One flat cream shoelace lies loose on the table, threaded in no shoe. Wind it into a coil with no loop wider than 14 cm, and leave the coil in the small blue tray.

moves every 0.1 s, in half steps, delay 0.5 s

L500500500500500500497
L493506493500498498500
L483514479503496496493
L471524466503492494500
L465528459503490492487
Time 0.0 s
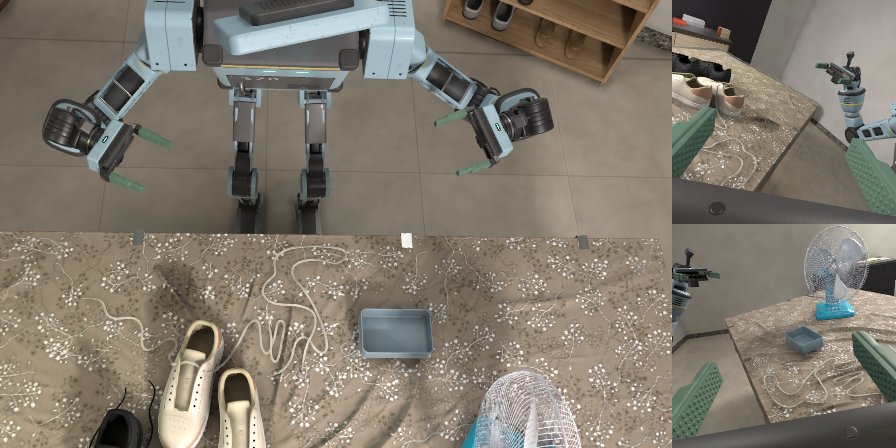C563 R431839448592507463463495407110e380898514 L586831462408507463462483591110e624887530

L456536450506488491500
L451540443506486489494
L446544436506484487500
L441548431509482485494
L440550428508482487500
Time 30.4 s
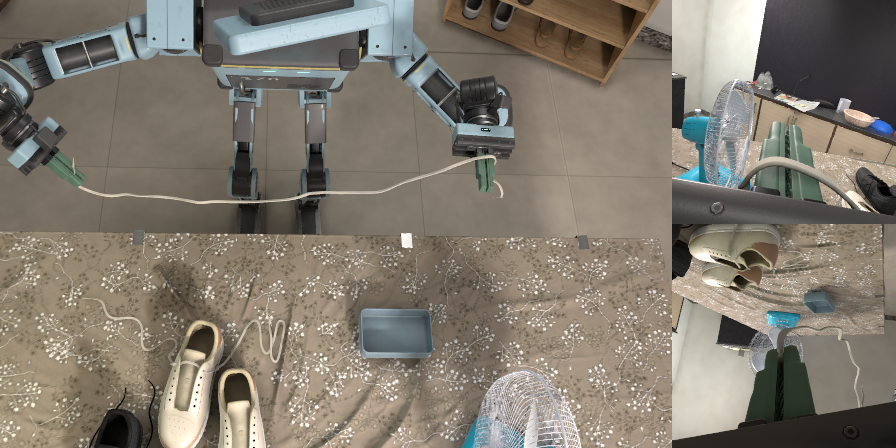C563 R398827431570557457531529590002e353844513 L593789415496496400400500504002e618863489

R581474512443442535500 L458514484498510502500
R585474511439440534500 L456514486498510502500
R586474509439440534500 L455514488498510500500
R586474507438438532500 L457512492496510499500
R584474505438436532500 L458514495496510501500
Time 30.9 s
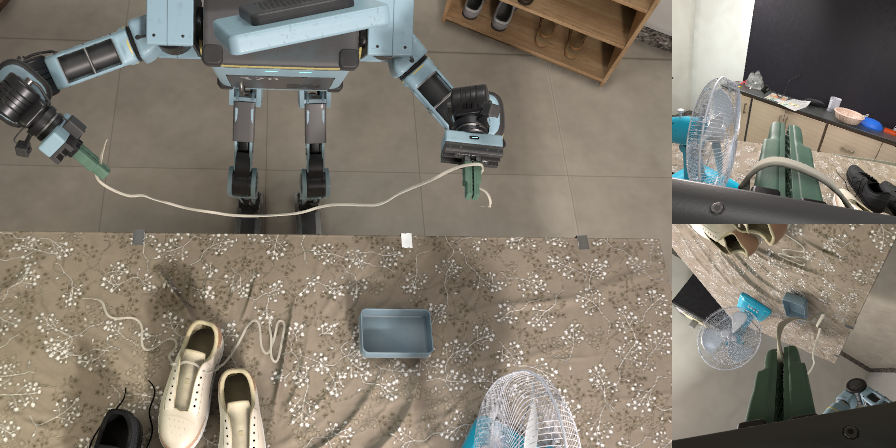C563 R415821434571560462484566574002e357846502 L584792411490494401400500510002e615865486

R585474501439438532500 L458514495498510502500
R586472499438438530500 L456514496498510500500
R584474497438436528500 L458512499498510500500
R580478496437436525500 L459512501498510502500
R580480494435436525500 L461510503498508502500
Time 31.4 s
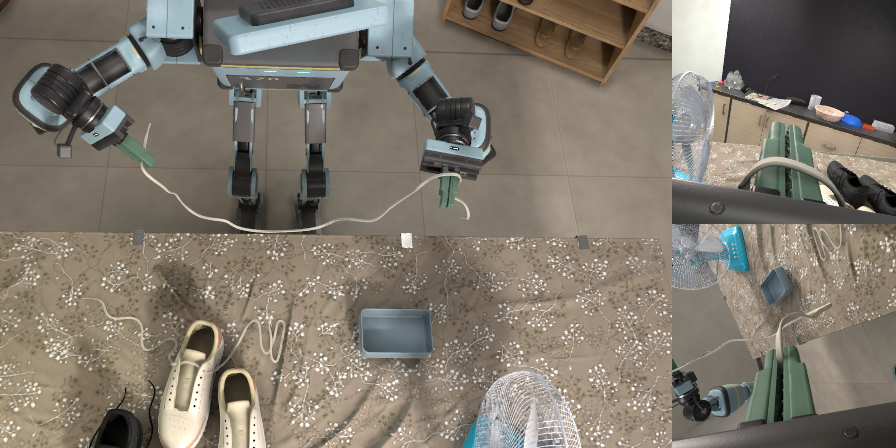C563 R435815436572562467439578514002e366846488 L574795408482492402402500518002e611868484

R577484491435436523500 L462508506498508502500
R575484491433436521500 L464506508498510500500
R573486489434436519500 L464506508498510500500
R571488486434436517500 L464504510496508501500
R570488484432438516500 L466504510498508502500
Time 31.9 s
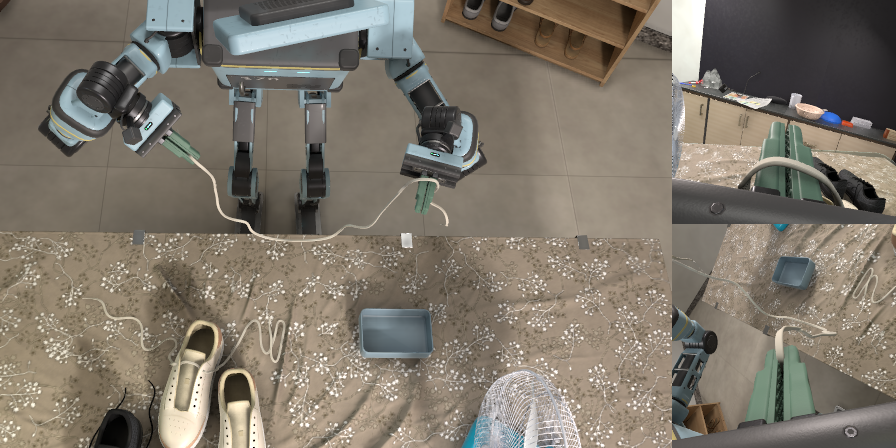C563 R460808436572564474440540431002e386839469 L562799407473490404404500527002e605873482

R572488484430438516500 L465506512498508502500
R570488482430438514500 L467506514498508502500
R571488480430438514500e560490482 L469506517498510500500
R567488479430440514500e562490485 L469504517498510500500
R567488477429440512500e557484488 L471504517498508502500
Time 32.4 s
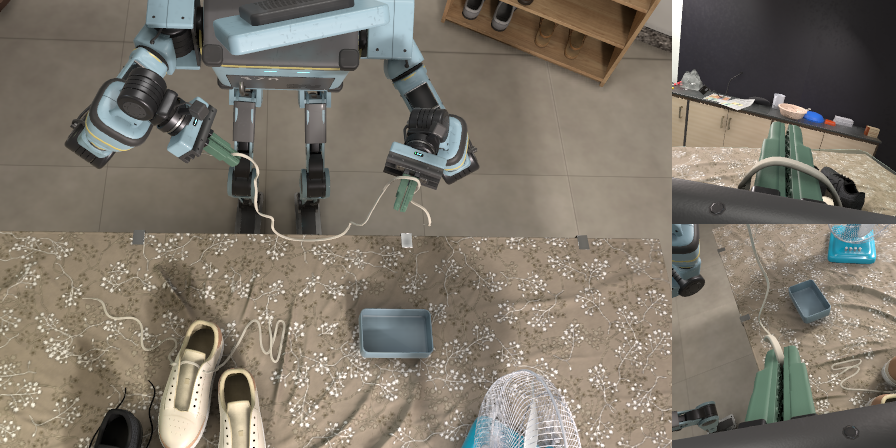C563 R479804432575562478490478403002e401836461 L552800410465487407406500535002e602876481

R568488473427440511500 L470504521498508502500
R566488473427440511500 L470506523498508502500
R566486469427440511500 L469506525498510502500
R564486463427442511500 L466506531498510502500
R561484454425446511500 L458508539500508500500
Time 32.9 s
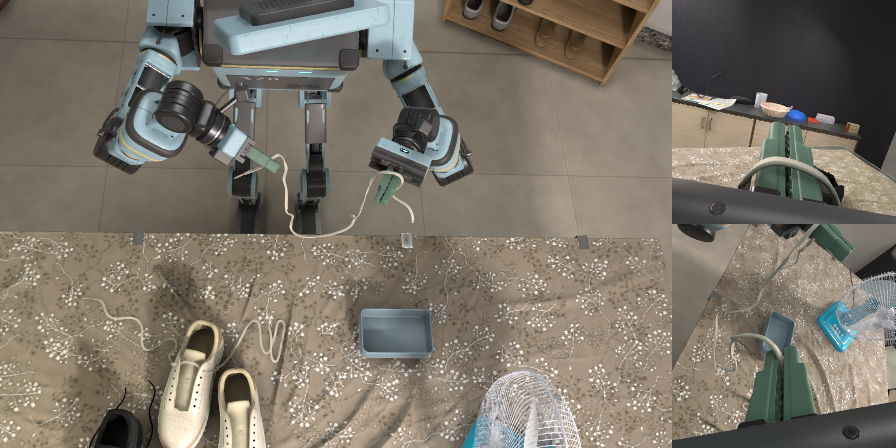C563 R498801427579559483543428445002e417832457 L543802414458485410409500542002e599878481

R560482450427452511500 L451508546500506500500
R579484457441462510500 L430506540500508500500
R596490472458474507500 L412506525500510500500
R588496520477488504500 L422504484
R558498565 L447502444
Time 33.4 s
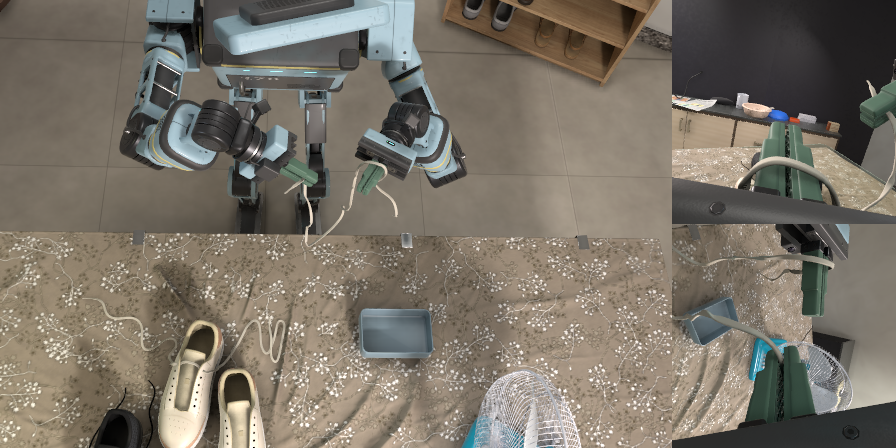C563 R515798417581558486559424527002e432824456 L534803422451483414413500549002e595881481

R496506579e470540487 L500496431
R439516568 L554490438500498500500e544482506
R413534556511508496500 L578478447500496500500
R412552547524518492500 L573460454500492500500
R434568529544534483500 L550444468502490498500
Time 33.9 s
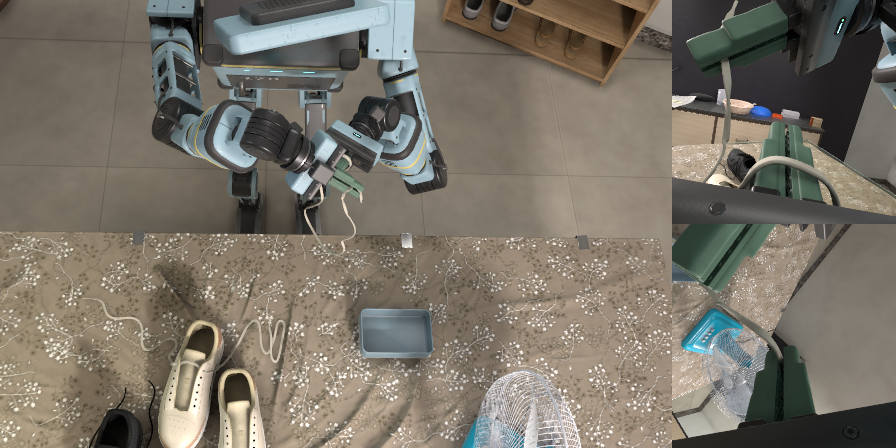C563 R536795418580558484554442561002e446817459 L516805421447483417416500554002e582882475

R460574509561548476500 L523430484502490498500
R476580500570556472500e466596508 L510424492502492498500
R480578497568556469500 L505424495502492498500
R483576495569554466500 L505424497502490498500
R483578495571552464500 L505422497504490499500
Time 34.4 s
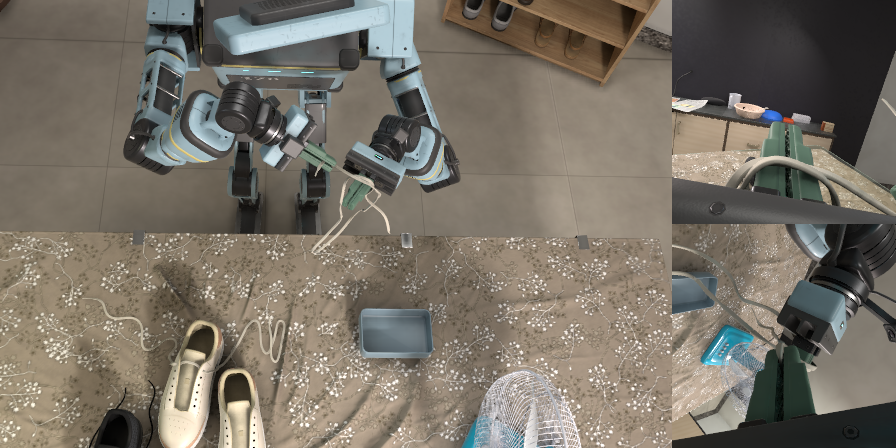C563 R519804431581555482556434549002e430831455 L531798409450483415414500550002e591876475

R485578493571550464500 L503422496504490499500
R489578492571550464500e500596536 L500422500502492498500
R496580487573548466500e513590539 L491422505500492498500
R505582485575548467500e523584541 L484418507500490500500
R511582482575548469500e531576542 L478418508500490500500
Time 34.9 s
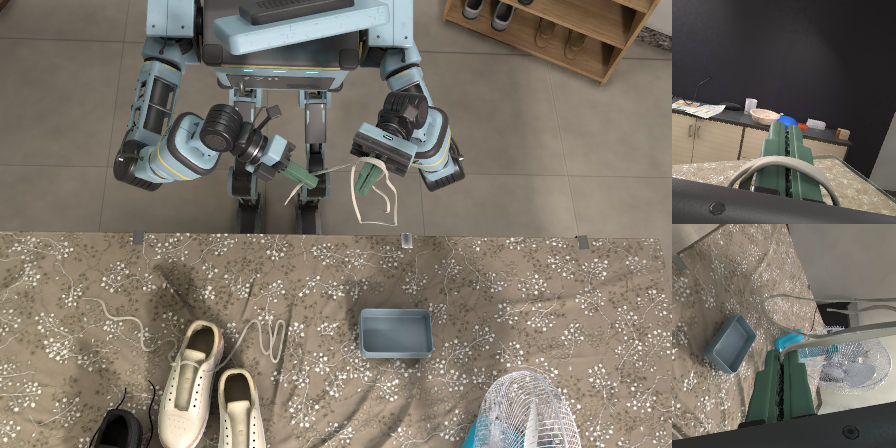C563 R513826431585545471534413465002e419861460 L533776407458487410409500542002e588854465

R513584482573548468500e538574547 L476420508500490500500
R515582482573548466500e543574554 L478418508500490500500
R515582484571548464500e548570559 L477420506500490500500
R513580484569546464500e552564562 L477422506500492500500e479416515
R513574486565544465500 L477428506500492500500e488418522
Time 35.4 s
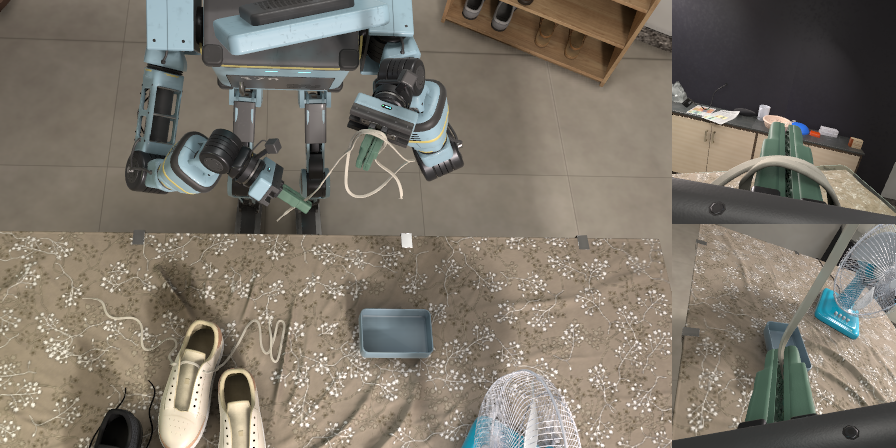C563 R513848427583541462483455413002e422884470 L530755408465488407406500535002e580832460

R512566488556540469500 L485434505498492500500e492426525
R512556490545534474500 L485446503498494500500e493436525
R508546491539528476500 L487456502500496500500e488452520
R507536493530522481500 L489464502500496502500e483464515
R505522497518512489500 L492480501
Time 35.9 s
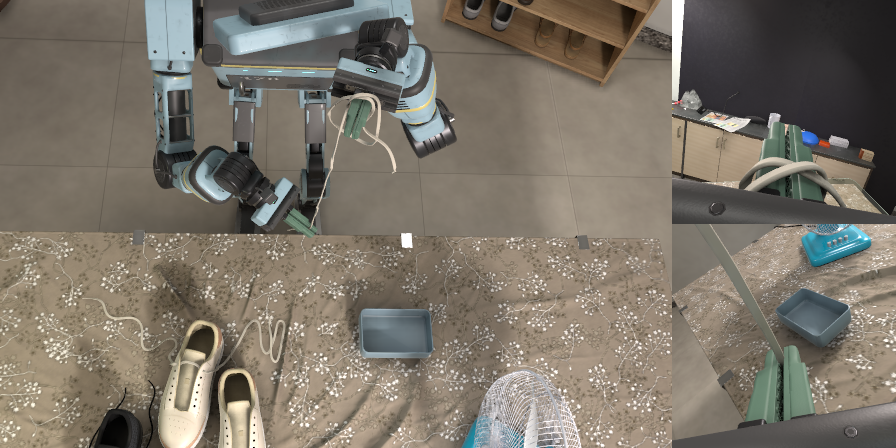C563 R516870423579542455442525423002e435902486 L524734410474489404404500527002e573809463

hold
L502498500
hold
hold
hold
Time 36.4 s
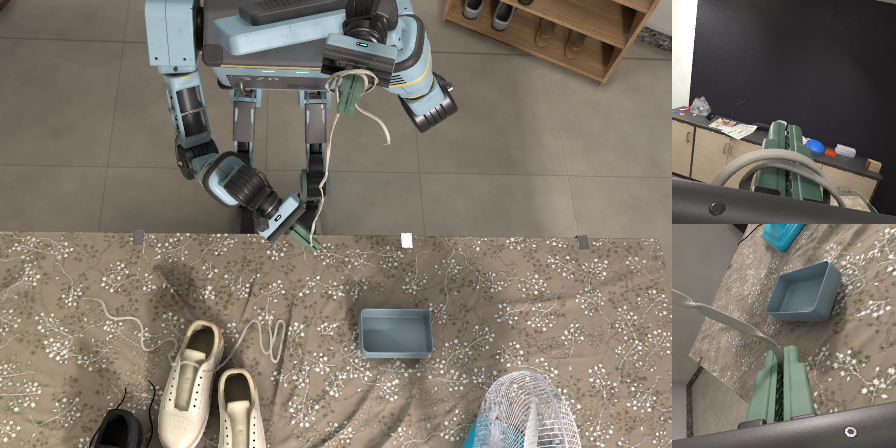C563 R518881421576542450435558450002e444908497 L520723410478488403403500523002e569798468

hold
hold
hold
hold
hold
